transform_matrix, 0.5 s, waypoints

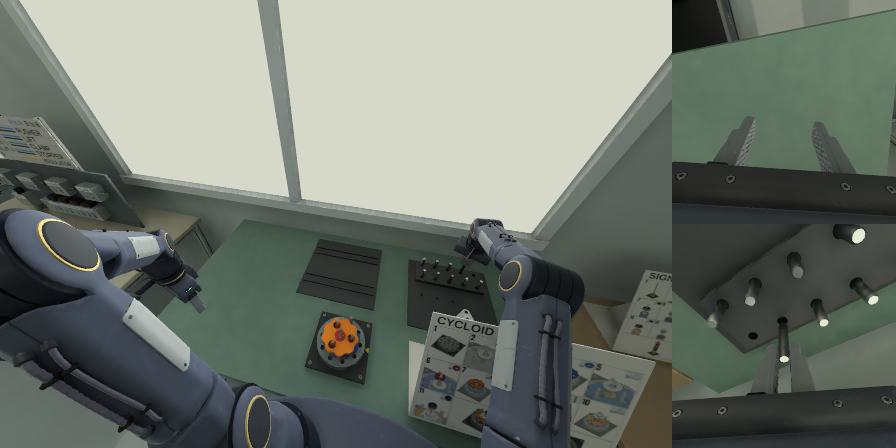R 719 -321 92, 27 -13 -95, 44 90 0, 11. L 278 500 182, 0 0 -100, 26 97 0, 60. Base. Camera 56 22 762, 73 19 -65, 25 -97 0
right matrix: -0.857 0.437 0.272 0.719 0.418 0.900 -0.128 -0.321 -0.301 0.004 -0.954 0.092; gripper: 0.011
left matrix: -0.966 0.258 -0.001 0.278 0.258 0.966 0.002 0.500 0.001 0.002 -1.000 0.182; gripper: 0.060
base: 0.000 0.000 0.000

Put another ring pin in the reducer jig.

right matrix: -0.863 0.428 0.269 0.668 0.409 0.904 -0.126 -0.268 -0.297 0.001 -0.955 0.155; gripper: 0.000
left matrix: -0.966 0.258 -0.001 0.279 0.258 0.966 0.002 0.500 0.001 0.002 -1.000 0.181
base: 0.000 0.000 0.001
